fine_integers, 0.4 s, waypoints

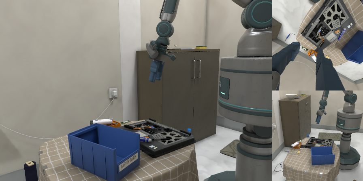R 485 -73 287, 26 -4 -96, 37 93 6, 53. Camera 421 968 420, 14 -97 -18, -99 -14 -3
48505,-7251,28652,5540,28220,134,5286

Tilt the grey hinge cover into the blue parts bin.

43412,-7338,12792,10780,24779,211,4084
